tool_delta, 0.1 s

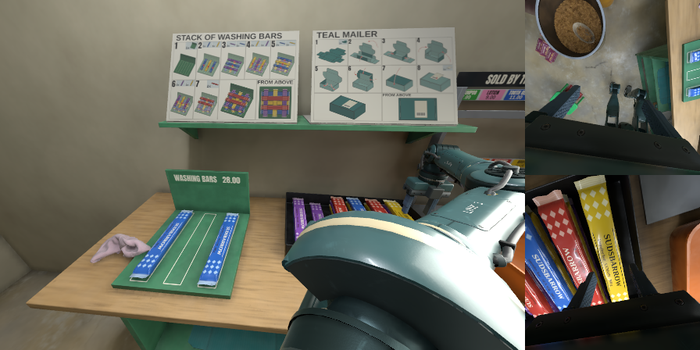R 544 385 503, 1 100 0, 99 -1 -16, 59. L -454 146 -53, 0 100 0, 57 0 82, 110. Base. Head -55 26. Camera 507, 0 44 90, 100 0 0

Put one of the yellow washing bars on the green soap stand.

R500498514 L500500500
